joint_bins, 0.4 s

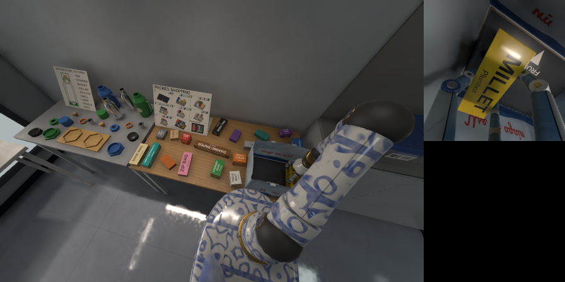R joints 24 40 -7 119 14 21 -132, 408 -195 88, 2 0 -100, 0 100 0, 76, tips 0 -46 154, 39 24 153, -40 24 153. Torso joints 574. Base. Camera 10 169 847, 55 14 -83, 26 -97 0

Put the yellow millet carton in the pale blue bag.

132 141 133 125 128 118 127 110 128 128 128 128 128 128 128 128 128 128 128 128 128
